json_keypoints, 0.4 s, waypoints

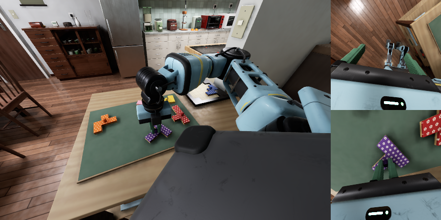R 389 -274 35, -1 1 -100, -65 -76 0, 14. L 361 246 287, 0 0 -100, 0 -100 0, 110. Base. Head -55 42. Camera 199 -69 391, 43 -61 -67, -82 -57 0
{"right": {"points": [390.0, -274.9, 155.4, 400.2, -261.4, 35.4, 378.4, -287.0, 35.4]}, "left": {"points": [360.8, 246.1, 407.0, 360.8, 180.9, 287.1, 360.6, 310.9, 286.9]}, "base": [0.0, 0.0, 0.000], "head": [-0.961, 0.732]}

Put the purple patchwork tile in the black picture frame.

{"right": {"points": [390.7, -289.7, 197.2, 396.7, -281.4, 77.3, 383.7, -296.5, 77.2]}, "base": [-0.1, -0.1, 0.000]}
